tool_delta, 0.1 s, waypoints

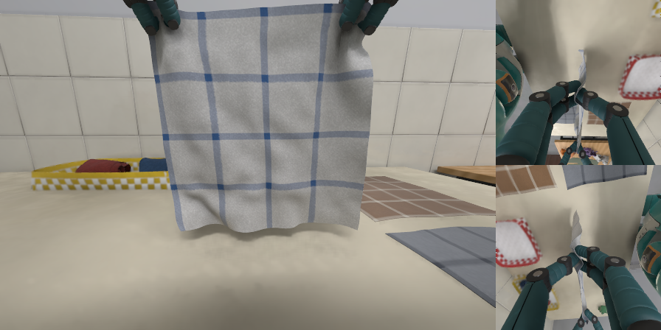R 114 -114 196, -17 98 1, -4 0 -100, 0, tips 0 -7 146, 12 3 147, -12 2 147. L -88 -112 194, 23 97 -1, 1 1 100, 0, tips 0 4 145, 12 -4 147, -12 -3 147. Base. Head -3 12. Camera 934, 0 21 98, 100 0 0

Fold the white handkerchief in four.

R500499501500500500500t500516493i500487494m500489494 L501501500500500500500t500486493i500511495m500511495 E500501
